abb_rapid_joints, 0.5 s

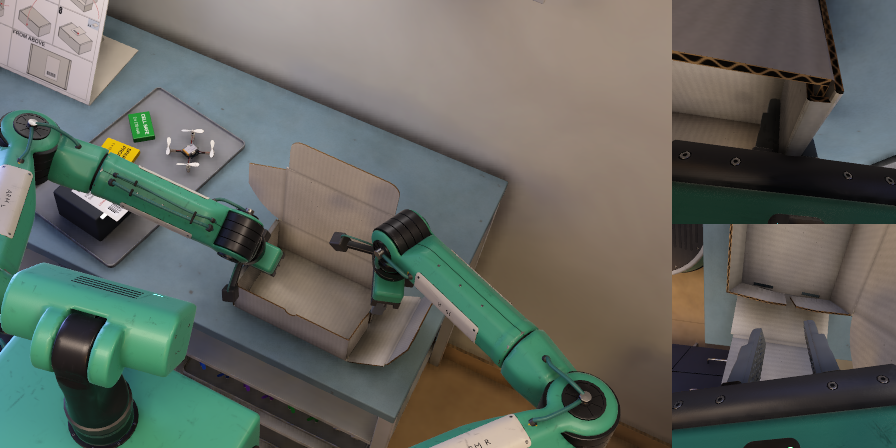R joints 92 43 -96 109 -92 79 -46, 562 -161 971, 6 9 -99, 92 38 9, 40. L joints 82 30 -105 106 53 -71 87, 592 86 847, 39 0 -92, 0 100 0, 9. Torso joints 644. Base. Camera -258 -373 2356, 54 20 -82, 45 -89 8
T_ROB_R: MoveAbsJ [91.7,43.0,-95.9,108.8,-91.7,78.8,-46.4], vmax, fine, tool0;
T_ROB_R: g_MoveTo 40.1;
T_ROB_L: MoveAbsJ [81.5,29.6,-105.1,106.2,52.7,-71.0,86.8], vmax, fine, tool0;
T_ROB_L: g_MoveTo 9.0;
Set_torso [644.3];
Set_base [0.0,0.0,0.0];

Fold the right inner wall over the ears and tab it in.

T_ROB_R: MoveAbsJ [90.7,52.2,-91.8,111.9,-87.7,75.2,-82.4], vmax, fine, tool0;
T_ROB_L: MoveAbsJ [81.0,29.6,-105.5,105.9,51.4,-70.3,87.1], vmax, fine, tool0;
T_ROB_L: g_MoveTo 0.0;
Set_base [-0.1,0.0,0.0];
